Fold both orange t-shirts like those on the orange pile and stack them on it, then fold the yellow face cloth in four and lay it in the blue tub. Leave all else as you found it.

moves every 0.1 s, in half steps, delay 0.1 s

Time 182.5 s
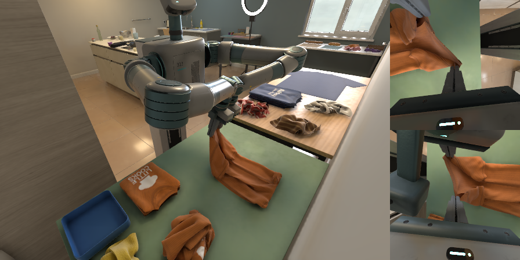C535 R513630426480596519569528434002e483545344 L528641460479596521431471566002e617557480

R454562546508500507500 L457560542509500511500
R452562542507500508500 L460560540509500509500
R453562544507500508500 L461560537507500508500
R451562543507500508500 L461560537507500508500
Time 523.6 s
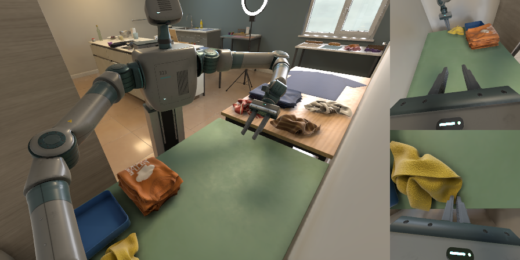C535 R438672276496600505558506419009e401577343 L555622412443557441428501569044e621571532

R496506505501500502495
hold
hold
hold
hold
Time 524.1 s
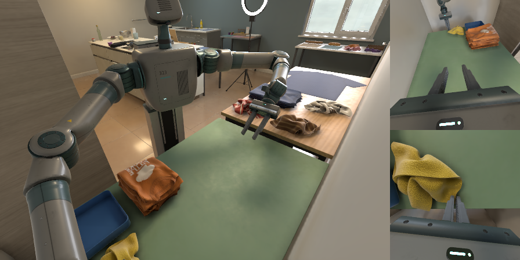C535 R438672276495600505558507419007e401577343 L555622412443557441428501569044e621571532

hold
R496490505502500499500
R494476506
R494454510499500498500
R498436513499498498500
R502420520496498497500
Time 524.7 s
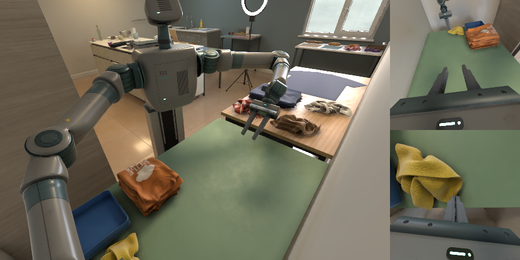C535 R437669277496600506558507419003e399576343 L555622412443557441428501569044e621571532

R508412523
R510412526496498497490e460448506
R511414528498498496500e468448504
R513416527498496496500
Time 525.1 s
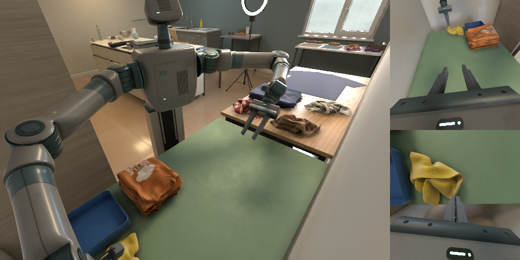C535 R438657280497600504559505419002e391568344 L555622412443557441428501569044e621571532

R513416527
R514416529499496498500
R515416531
R516416532499496498500
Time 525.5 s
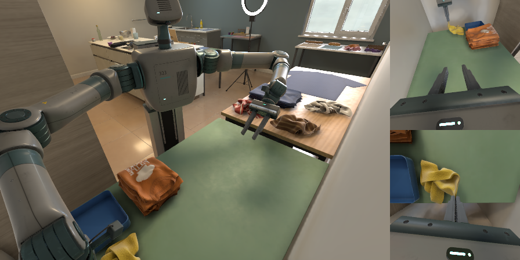C535 R440644284498600502560503420002e385560345 L555622412443557441428501569044e621571532

R518416533
R518416533499496498500
R521418534e497462504
R524420535499496498500e497458506
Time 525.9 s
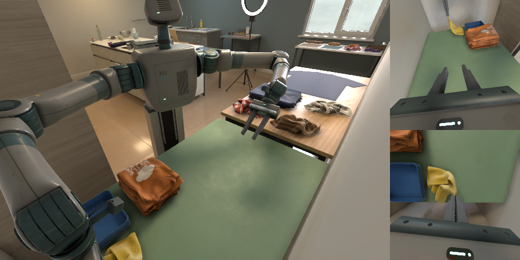C535 R443631289499600501562502421002e382555346 L555622412443557441428501569044e621571532

R526422534
R527424536499496498500
R528426535
R530426538500496500500
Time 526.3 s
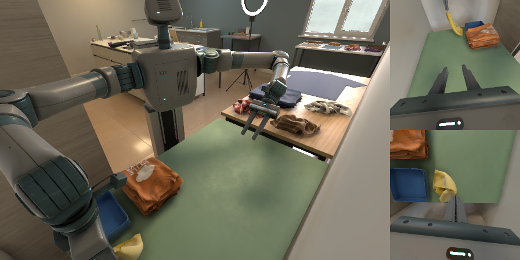C535 R447618294500600500563500422002e381548348 L555622412443557441428501569044e621571532

R535426538500496500500
R536426540500496500500
R538428541500496500500
R539430542500496500500e525464500
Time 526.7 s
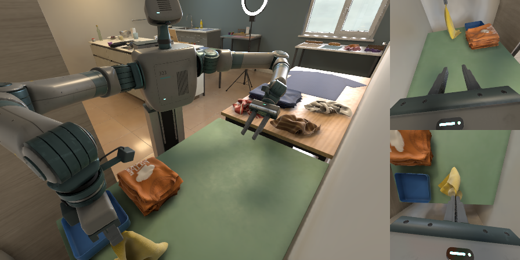C535 R452607299500600500564500424002e382543348 L555622412443557441428501569044e621571532

R541430546e528460501
R544432547500496500500
R545434548502496499500
R546436550502494499500
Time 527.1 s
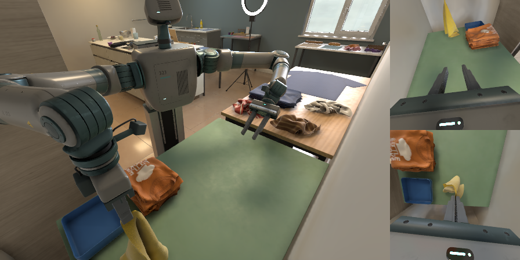C535 R459596306500600500566500425002e385537348 L555622412443557441428501569044e621571532

R546440550
R546446550500496500500
R547448552500496500500
R548454554500496500500e540466503
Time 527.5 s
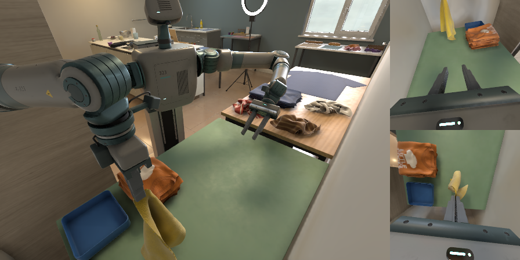C535 R467587313500600500568500426002e390532349 L555622412443557441428501569044e621571532

R548458554
R551460554500496500500
R551462554
R552464558502496499500
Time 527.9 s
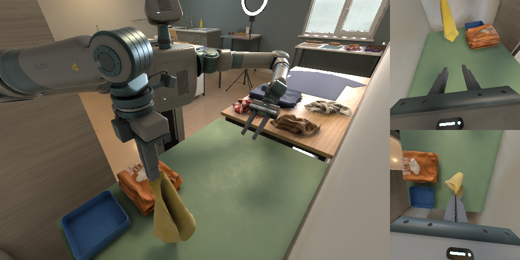C535 R475580322500600500569500427002e395527349 L555622412443557441428501569044e621571532

R552466558502496499500
R554466561
R554468561500496500500e550472507
R557472562e552472508
